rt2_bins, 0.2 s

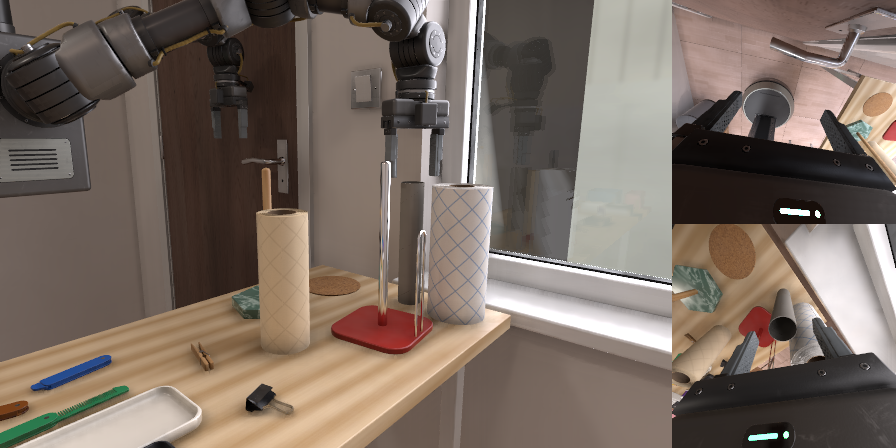R 509 -650 247, 0 0 -100, 90 -44 0, 76. L 532 -48 316, 0 0 -100, 0 -100 0, 110. Camera -158 -1075 302, 72 66 -19, 68 -74 0

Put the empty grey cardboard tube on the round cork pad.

0 128 128 121 128 128 128 86 128 128 128 128 128 128 0
